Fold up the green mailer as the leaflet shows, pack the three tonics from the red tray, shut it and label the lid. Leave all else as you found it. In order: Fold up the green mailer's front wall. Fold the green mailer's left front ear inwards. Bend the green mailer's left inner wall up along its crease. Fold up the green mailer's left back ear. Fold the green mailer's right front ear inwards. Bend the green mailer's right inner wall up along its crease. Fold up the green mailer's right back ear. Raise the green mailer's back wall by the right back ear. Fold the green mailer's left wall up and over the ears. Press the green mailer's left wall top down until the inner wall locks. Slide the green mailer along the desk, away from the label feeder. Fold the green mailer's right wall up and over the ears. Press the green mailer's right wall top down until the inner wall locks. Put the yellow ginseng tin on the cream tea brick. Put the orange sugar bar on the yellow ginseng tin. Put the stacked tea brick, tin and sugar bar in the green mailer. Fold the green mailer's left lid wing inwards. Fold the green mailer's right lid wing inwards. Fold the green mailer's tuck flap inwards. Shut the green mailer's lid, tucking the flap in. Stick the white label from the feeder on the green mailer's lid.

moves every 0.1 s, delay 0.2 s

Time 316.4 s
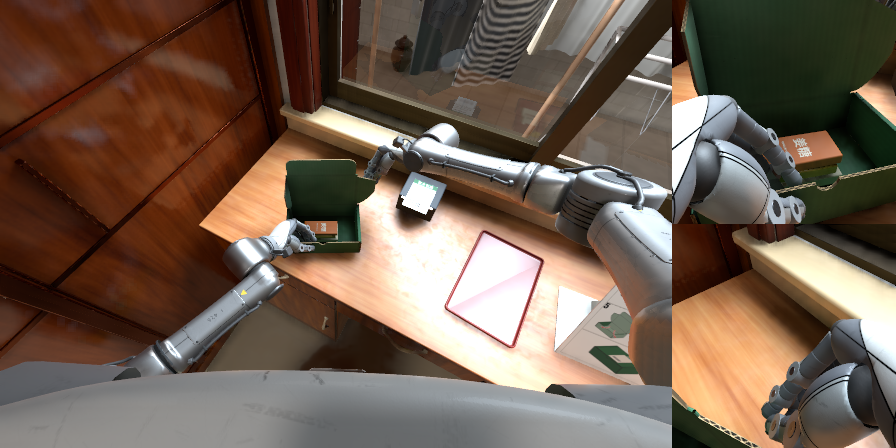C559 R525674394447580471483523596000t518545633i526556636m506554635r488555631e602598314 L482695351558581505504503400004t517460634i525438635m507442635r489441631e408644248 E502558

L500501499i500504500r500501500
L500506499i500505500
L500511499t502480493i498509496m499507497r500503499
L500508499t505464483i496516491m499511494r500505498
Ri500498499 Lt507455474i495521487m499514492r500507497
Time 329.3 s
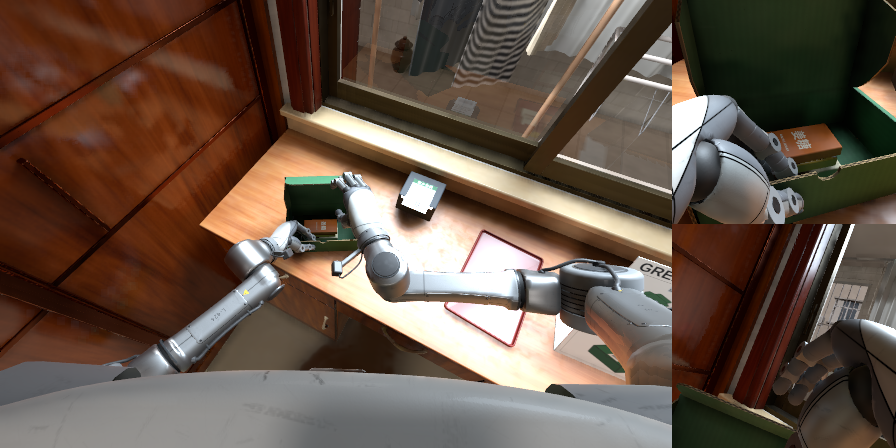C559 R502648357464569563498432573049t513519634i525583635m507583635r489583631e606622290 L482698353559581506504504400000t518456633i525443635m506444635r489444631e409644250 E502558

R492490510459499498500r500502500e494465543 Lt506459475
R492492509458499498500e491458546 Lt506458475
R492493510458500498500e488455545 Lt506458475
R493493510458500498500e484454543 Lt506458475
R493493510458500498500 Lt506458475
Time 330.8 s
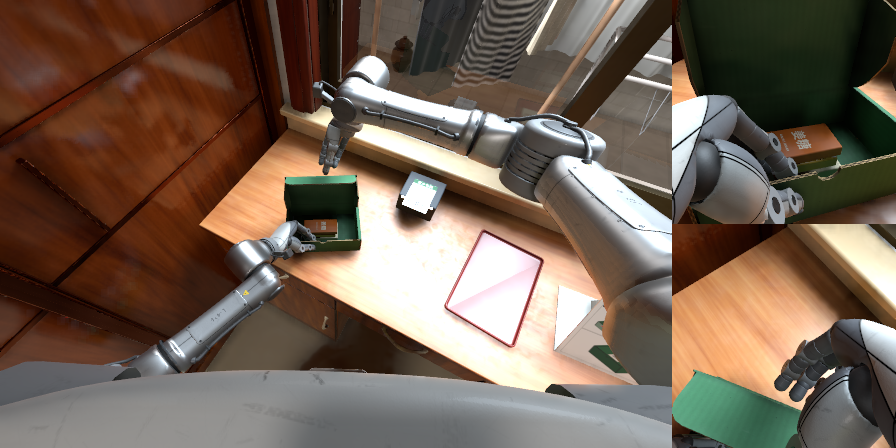C559 R494650384468579448496554584056t513515634i525587635m506587635r489588631e578588328 L482698352559581506504504400000t518456633i525443635m506444635r489444631e410644249 E502558

R501523499e495508497 Lt506459475
R501511500 Lt506459475
Lt506458475
Lt506459476
Lt506459476
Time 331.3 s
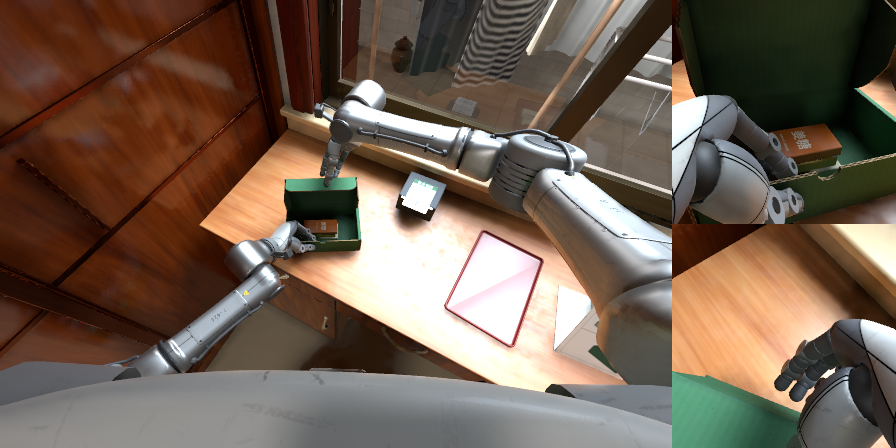C559 R494659384468579448497554584058t512514634i525587635m506587635r489588631e576592327 L482698352559581506504504400000t518456633i525443635m506444635r489444631e410644250 E502558

Lt506459476
Rt500502500 Lt506459475
R500501500 Lt506459475
Lt506459476
R500501500 Lt506459476
Lt506459476
Lt506459475
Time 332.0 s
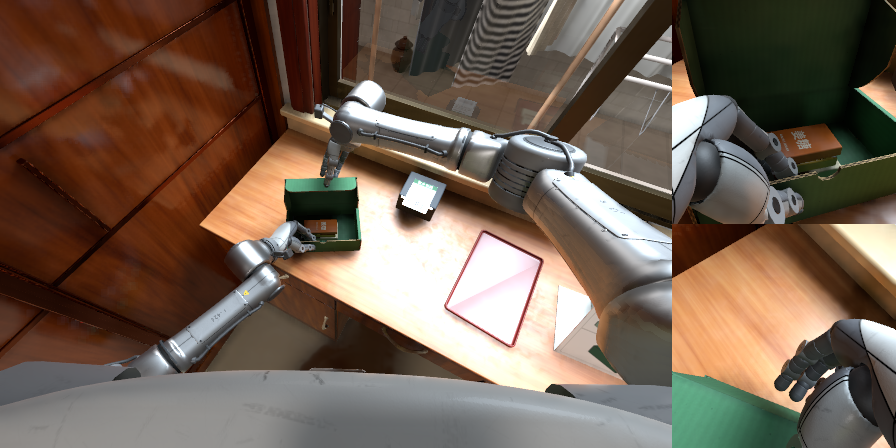C559 R494659384468579449497553585057t512514634i525587635m506587635r489588631e576592327 L482698352559581506504504400000t518456633i525443635m506444635r489444631e410644250 E502558

Rt501503500i500498500m500498500r500498500 Lt506459475
R501501497502500500500t501506500i500494500m500495500r500494500 Lt506459476
R501502494503500500500t502509500i500491500m500491500r500491500 Lt506459476
R501503492505501500500t502510500i500495500m500495500r500495500 Lt506458475
R500503492506501500500t501504500i500495500m500495500r500495500 Lt506459476
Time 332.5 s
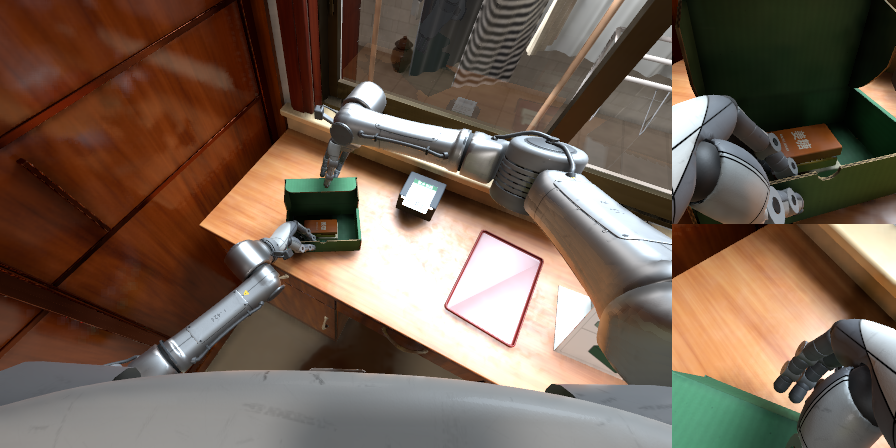C559 R494660383468581450497552586049t513517634i525582635m506582635r489582632e578593326 L482698352559581506504504400000t518456633i525443635m506444635r489444631e410644250 E502558

R500504491508500500500t501504500i500497500m500497500r500497500 Lt506459475
R500505491509500501500t500500499i499500500m500501500 Lt504469485i496516492m499510495r500504498
R500506492508500500500t501513498i499495499m500497499 L500508498499499501500t501491497i499505498m500503499r500501500
R500506493507500500500t501518497i499492499m500496499r500497499 L500507498t500501500i501500500m501500500r500499500
R500507494506500499500t501511499i500495500m500497500r500498500 L500505498i502500500m501500500
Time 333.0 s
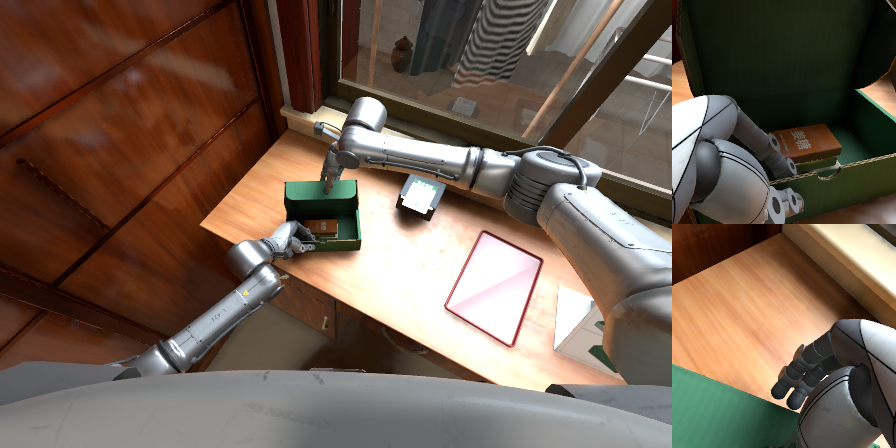C559 R494662379467587462497540592041t514521634i524577635m506578635r489577631e584597323 L482698352559581506504504400000t517456634i522443635m506443635r488443631e410644250 E502558

R500507494506499499500t500504499i500499500m500498500 L501503498t500501500i501499500m500499500r500499500
R500508493506499498500t499501499 L501498498500499500500
R500508492507500498500t499502500 L500493498t500502499i501497499m499497499r500496500
R500508489508500498500t500503500r500499500 L495479498500499500500t499507500i500492500m499491499r500490500
R501509487510499497500t500503500e505511491 L489464498t498510500i500488500m500487499r500489499
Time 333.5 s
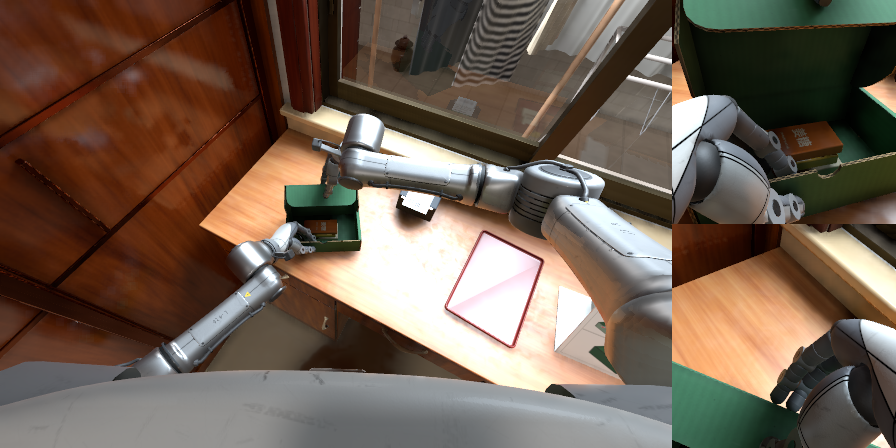C559 R494665376470591472497529596030t515527633i524573635m506575634r489576631e586601319 L482698351558581506506504400002t517459634i525440635m506441636r489441632e411645247 E502558

R500511485512499496500r500499500e504513489 L484456496i499490501m500490501r500490500
R500512484514500496500e504518486 L482456493500500501500t500502501i499499501m501499501r500498500
R500516480518500496500t499501500i500501500m500501500 L479462488500498505500t500502500i500499500m500499500r500498500
R501520477523500496500t499500500 L477470484500497511500t500503500i500499500m500498500r500498500e482492493
R501523477526500496500 L477478480501495518500i500497500e490495491
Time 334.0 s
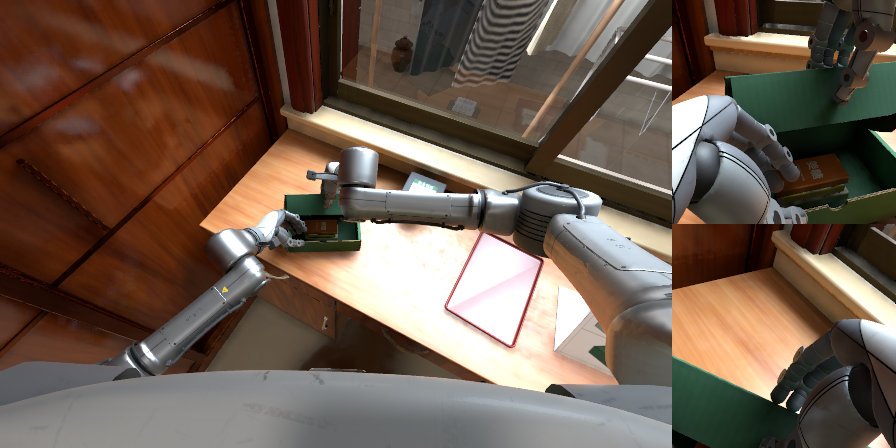C559 R494669370476597493497506600031t515527633i524573635m506575635r489575631e589609313 L474678348555583508508504400020t516468634i525431636m507431635r489430631e400640245 E502558

R501525479526501497500r500501500 L476485478502494523500
R501525482524501498500 L475489477502492525500
R500524484522501499500i500499500e493526472 L474491477502492526500
R500522487521500499500e493520478 L474491477501492526500
R500518490518500500500e493516482 L477492479501493524500
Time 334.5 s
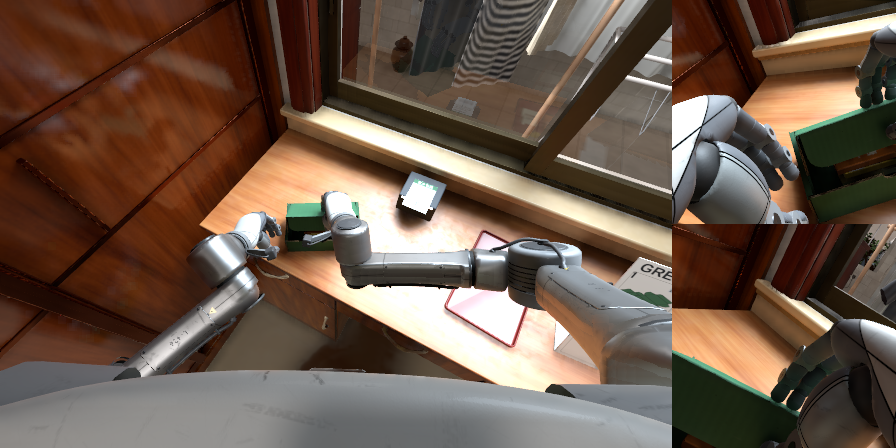C559 R494680362481592535497464593035t514524634i524574635m506577635r489576631e588626297 L459670338519597515517512402027t515471634i525428636m506428635r488428631e398640239 E502558

R501511494510500501500t501505500m500498500r500499500 L486495487501496515500
Rt501505499
Rt501506499m500497500
R500501500t501507498m500496499
R500502500501500500500t501508499i500498500r500498500
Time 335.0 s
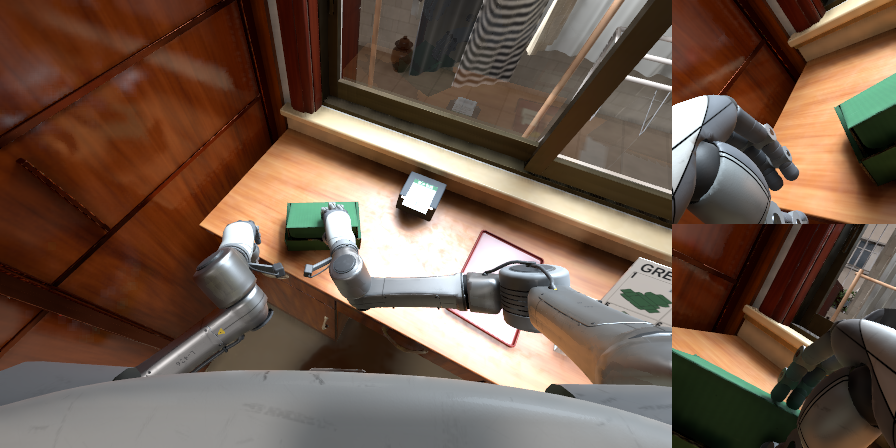C559 R494684360481585550497449586036t514524634i524574635m506577635r489577632e586630292 L452668333496599517520517403027t515471634i525428636m506428635r488428631e399640237 E502558

R500504500503500500500m500496499
R500505500504501499500t501506499i500501500m500499499r500502500
R498504498499502496500t500501499i500506499m500503499r500507499
R496502496494504493500t500499499i500509499m500506499r500509499
R495500494492505491500t500497500i500510500m500505500r500507499
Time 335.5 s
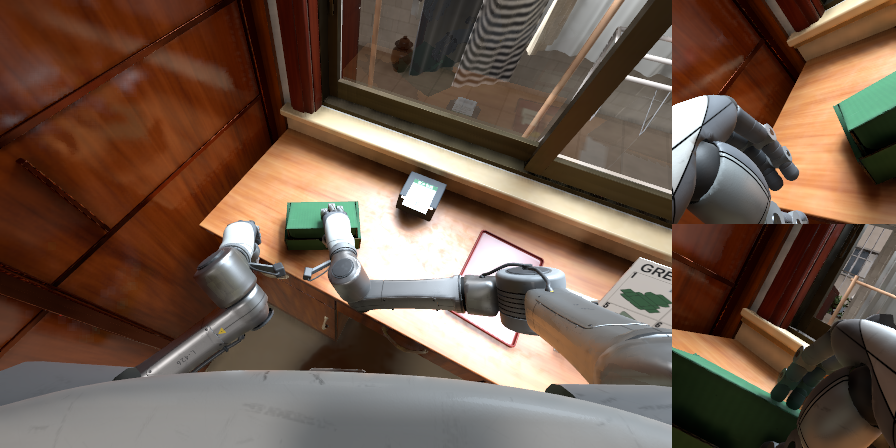C559 R494685360484584552497447585037t514524634i524576635m507579635r489579632e584631291 L452668333496599516520517403027t515471634i525428636m506428635r488428631e399640237 E502558

R494500493491505491500t500499500i500505500m500501500r500501500
R496500492490503493500t499494501i500503501m500503501r500502500
R497501491490502496500t498491501i501505501m500505501r500505501
R500501491490501498500m500505500e497498503
R501502491489500499500t499497500i501500500m500500499r500501500e500497504
